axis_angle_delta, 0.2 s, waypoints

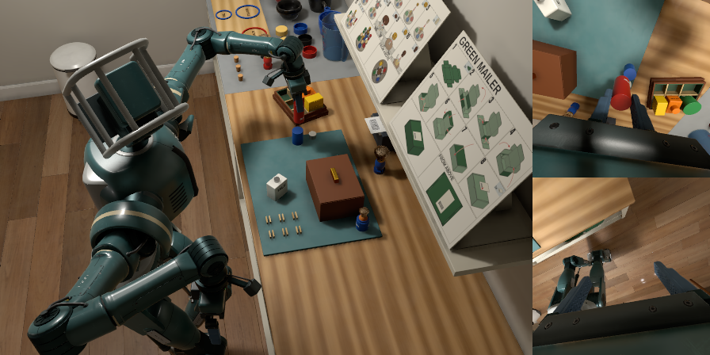R 259 -372 1119, 0 0 -100, 0 -100 0, 110. L 425 418 1039, 11 2 -99, -25 97 -1, 32. Base. Camera 430 -1031 2242, -6 68 -73, 100 4 -4

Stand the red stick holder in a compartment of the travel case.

right position: 0.0 0.0 0.0
left position: 0.3 10.3 -2.5; rotation: 0.02 0.01 1.00 20.5; gripper: 0.0
base: 0.0 0.1 0.0
